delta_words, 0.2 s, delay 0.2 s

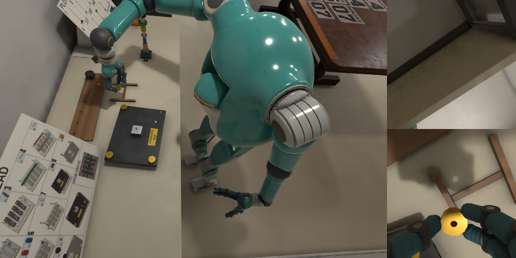R -254 687 582, 0 100 0, 39 -1 92, 18, tips 0 -18 146, 12 17 147, -12 18 146. L 245 934 149, -98 -14 -11, 17 -58 -79, 126, tips 0 75 145, 12 -74 147, -12 -74 147. Base. Camera 1544, 10 86 49, 99 -12 0

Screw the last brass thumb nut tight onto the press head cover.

R right 40 near 18 ccw 41 close 15t500504499i500496499m500498499 B500500500
